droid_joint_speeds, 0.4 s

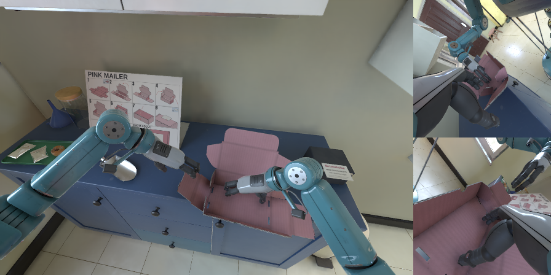R joints 29 17 -30 102 51 -80 -56, 451 -63 822, 20 1 -98, 0 100 1, 96, tips 25 -7 123, 21 106 124, 4 106 125. L joints 36 41 -28 117 77 -79 -51, 436 150 927, 24 -8 -97, 5 100 -7, 80, tips 15 1 124, 21 -94 125, 4 -95 126. Torso joints 301. Base. Head 10 44. Camera 152 14 1361, 71 13 -69, 18 -98 0

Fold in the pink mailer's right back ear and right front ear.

[-0.14, 0.19, 0.40, 0.49, 0.22, -0.25, 0.56, 0.00, -0.022, -0.009, 0.002, 0.000, 0.000, 0.000, 0.000, 0.000, 0.000, 0.25, -0.54, -0.46, -0.09, -0.53, -0.03, 0.44, 0.16, 0.000, 0.000, 0.000, 0.000, 0.000, 0.000, 0.000, 0.000, 0.000, 0.002, 0.000, 0.000, 0.000, 0.00, 0.00]
